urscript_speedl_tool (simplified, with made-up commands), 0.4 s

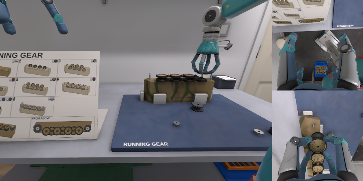R 313 101 521, -1 100 -1, -70 -1 -71, 44, tips 0 -28 123, 28 0 123, 0 29 123, -29 0 123. L -193 -34 190, 0 100 0, 73 0 68, 126, tips 0 73 123, 73 0 123, 0 -73 123, -73 0 123. Base. Head -43 21. Camera 1078, 0 36 93, 100 0 0

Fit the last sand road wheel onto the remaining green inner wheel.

right: speedl(in_tool([0.001, 0.000, 0.023, 0.00, 0.00, 0.00]), a=5)
right: rq_move(197)
right: set_thumb([0.000, 0.000, 0.000])
right: set_index([0.000, 0.000, 0.000])
right: set_middle([0.000, 0.000, 0.000])
right: set_ring([0.000, 0.000, 0.000])
left: speedl(in_tool([0.000, 0.000, 0.000, 0.00, 0.00, 0.00]), a=5)
left: rq_move(0)
left: set_thumb([0.000, 0.000, 0.000])
left: set_index([0.000, 0.000, 0.000])
left: set_middle([0.000, 0.000, 0.000])
left: set_ring([0.000, 0.000, 0.000])
set_base([0.000, 0.000, 0.000])
set_head([0.00, 0.00])
